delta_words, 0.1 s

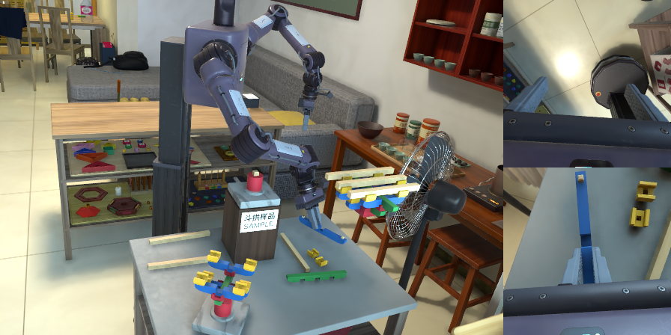R 313 796 1335, 36 87 -35, -70 0 -72, 14. L 305 608 1888, 0 100 0, -14 0 -99, 110. Base. Camera 854, 4 41 91, 99 -10 0

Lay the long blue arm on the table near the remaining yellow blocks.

R right 1 down 18 near 4 close 14 L right 0 tipaway 0 B500500500
